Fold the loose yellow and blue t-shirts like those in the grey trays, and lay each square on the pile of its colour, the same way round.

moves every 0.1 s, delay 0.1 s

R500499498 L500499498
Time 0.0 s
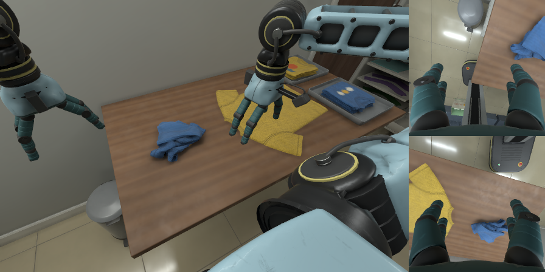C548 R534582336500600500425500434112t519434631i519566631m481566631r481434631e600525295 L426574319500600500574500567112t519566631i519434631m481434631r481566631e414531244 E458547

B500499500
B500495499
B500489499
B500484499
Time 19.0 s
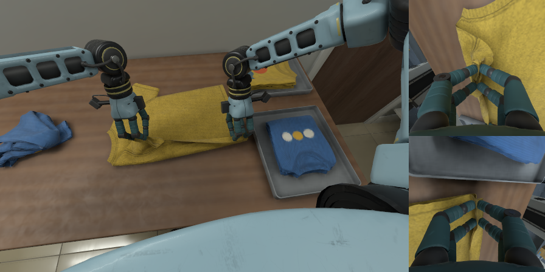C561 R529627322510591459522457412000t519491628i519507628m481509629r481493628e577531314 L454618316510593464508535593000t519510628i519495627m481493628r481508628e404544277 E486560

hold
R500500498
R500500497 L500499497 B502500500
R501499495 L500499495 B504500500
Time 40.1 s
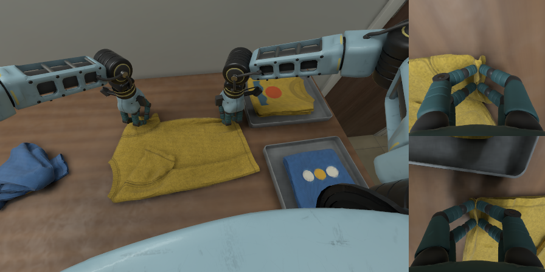C561 R523633342500600501524501403000t519490628i519506627m481508627r481492627e587549313 L446633341500600500529500596000t519510628i519494627m481492627r481508627e408550281 E486560

R501502495 L499502494t500480489i500527482m500529480r500470480
R501503495 L498502495500500500500i500528481m500530479r500470479
R501502496 L498503495
R501502497
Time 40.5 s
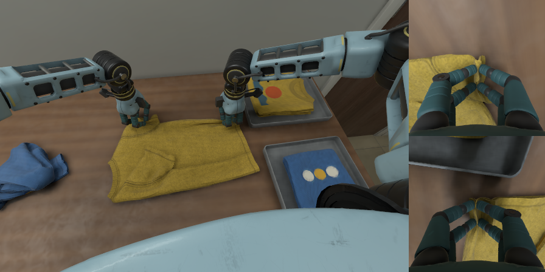C561 R523633341500600501525501403000t519490628i519506627m481508627r481492627e588549313 L445633340500600500529500596000t519509628i519494627m481492628r481508628e407550280 E486560

hold
R501503498m500470480 L500502498
hold
R501502498 Lt500479488
Ri500472481 L500503499
Rr500530479
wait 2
R500501499 L500499498
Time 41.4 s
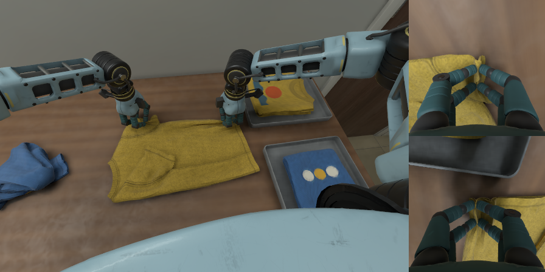C561 R523633341500600500525501403000t519490628i519506627m481508628r481492628e588549313 L445633340500600500529500596000t519509628i519494627m481492628r481508628e407550280 E486560

R500499499 L501495497500499500500
R500496499501500500500t500521489 L502489496500497500500
R500493499502500500500 L504482495500496500500
R500490499503500500500 L504477493500495500500
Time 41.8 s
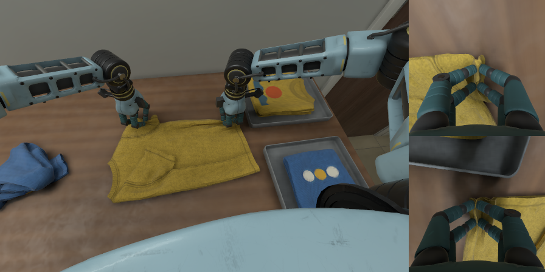C561 R523632341500600501525501403000t519490628i519506627m481508628r481492628e589548312 L446630339500600500527500596000t519509628i519494627m481492628r481508628e406548279 E486560

R500489499504500500500m500470479r500531479 L505476491500493500500
R500490498505500501500 L505476488501491500500
R501491498506500501500 L506478485503488500500
R501492497507500502500 L506479482504486500500
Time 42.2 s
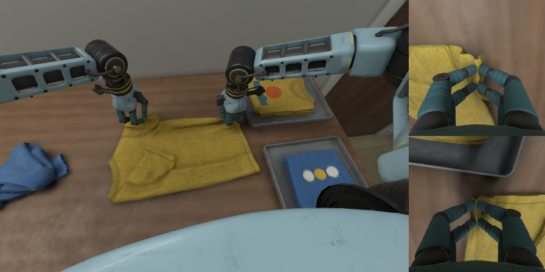C561 R523629341499600507524507403000t519490628i519506627m481508628r481492628e591547311 L448622335500600502517498599000t519509628i519494627m481492628r481508628e403543277 E486560

R502493495507500502500t500521488 L507480480505485500500
R502494493507500502500 L507482477505485500500
R502495492507500502500 L507484476505485500500
R502496492507500501500 L507487475505485500500
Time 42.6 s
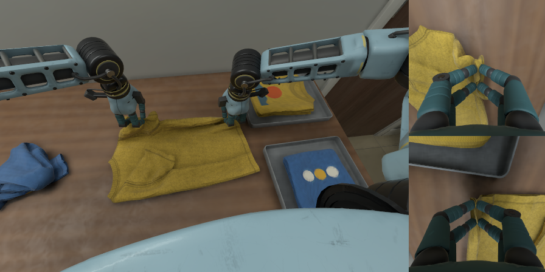C561 R524627339496599515524515404000t519490628i519506627m481508628r481492628e594546309 L450616328499600508499492600000t519509628i519494627m481492628r481508628e399538273 E486560

R502496492508500501500 L507490475505485500500
R502497492508500502500 L507494476505485500500
R502499492507500502500 L506497477506485499500
R502500492506500502500 L507500478506485499500r500469479e496494494
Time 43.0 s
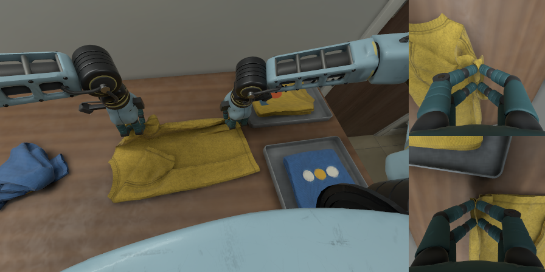C561 R525626337494597524524525406000t519490628i519506627m481508628r481492628e597546307 L453613321496599515481485597000t519509628i519494627m481493627r481508628e396535269 E486560

R502500492506500501500 L506503478506485498500e496495494
R502500492506500501500r500531478 L506505478505485498500
R502501492507500502500 L506507478505485498500r500469478
R502501491507500502500 L506509478506485498500
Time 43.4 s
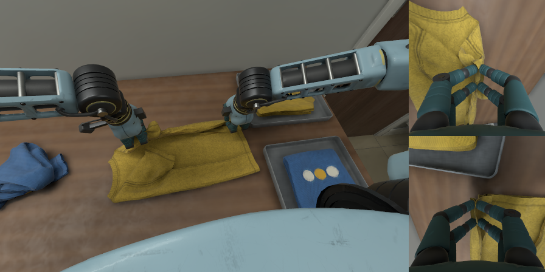C561 R525626335493595531523532408000t519490628i519506627m481508628r481492628e600547305 L455614313495598521463479590000t518509628i519494627m481493627r481508628e394534267 E486560

R502501491507500502500 L507510478506485498500
R502501490506500501500 L507511478506485498500
R502502490506500502500 L507513478506486498500
R503503489507500502500 L506515478505487497500
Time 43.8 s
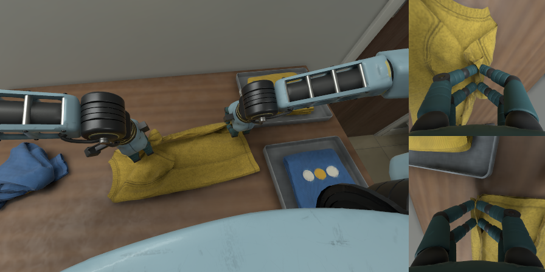C561 R526626332491592538523539411000t519490628i519506627m481508628r481492628e602549304 L457618306493596528447473581000t518509628i519494627m481493627r481508628e394536268 E486560

R502504489507500502500e505504497 L506517479505488497500
R502504490507500501500e503503499 L506517481504490498500
R502504491506500501500 L505516483503492498500
R502504493504500501500 L504513487502494499500e505508507
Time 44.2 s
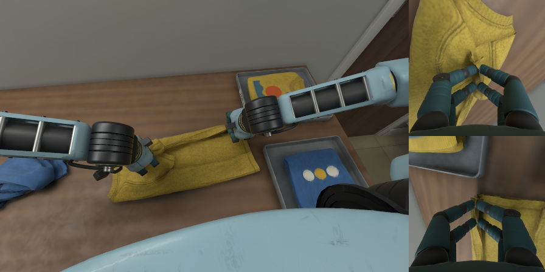C561 R527628329489588546522547414000t519490628i519506627m481508628r481492628e603550303 L459624300492595532437471572000t518509628i519494627m481493627r481508628e395540270 E486560

R501503494503500501500 L503510490502495499500e505506506
hold
L501503496
hold
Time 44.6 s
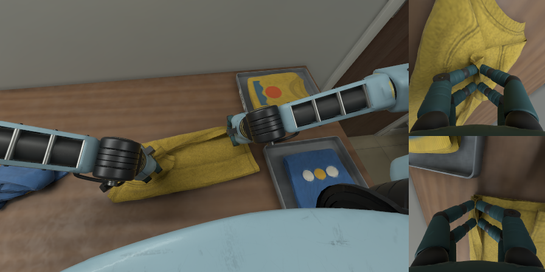C561 R527629328488587548521549416000t519490628i519506627m481508628r481492628e603551303 L460627298491594533434470568000t518509628i519494627m481493627r481508628e396542272 E486560

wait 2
R501500496 L500500499501499499500
R501500493501500501500 L500500498501498499500
R502500492 L500501497501498499500
R501500493t500521488m500470479r500531479 Lt500479489m500529480r500470479
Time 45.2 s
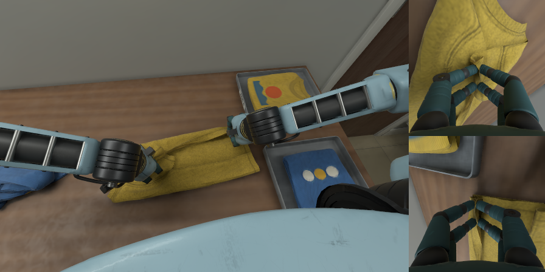C561 R527629326488587548521550416000t519490628i519506627m481508628r481492628e604551302 L460627297492594533432470567000t518509628i519494627m481493627r481508628e396542271 E486560

R501500495499500500500t500515493i500480489m500477487r500523487 L500501498499499499500t500485493i500520489m500521488r500477486
R500499497497500499500t500500499i500499499m500497498r500503498 L500500499498499499500t501500500i500501500m500502499r500497498
R500498499494500498500t500490503i500513504m500511503r500488503 L500500500496500499500t500510502i500487504m500488503r500511502
R500498499491500497500t500489503i500516504m500513503r500486503 L500500500494500499500t500512503i500484504m500486504r500514503
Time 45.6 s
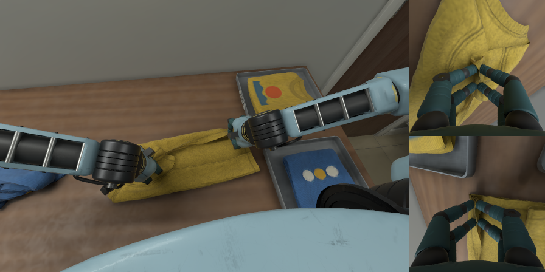C561 R528629325488588547521548415001t519489629i519506627m481509628r481492628e604551302 L460628297492594532431472567000t519510629i519494627m481492628r481508628e396543271 E486560

R500498498487500497500t500484503i500521504m500519503r500481503 L500500500492500498500t500516503i500479504m500480504r500519503
R499498498485499496500t500493501i500510502m500510501r500491501 L500499500491500497500t500507501i500490502m500490502r500510502
R499498498484500496500t500492499i500510500m500510500r500490500 L499499500490500497500t500508500i500490500m500490500r500510500
R498498498484500496500i500505500m500505500r500495500 L499500500489500497500t500504500i500495500m500495500r500505500
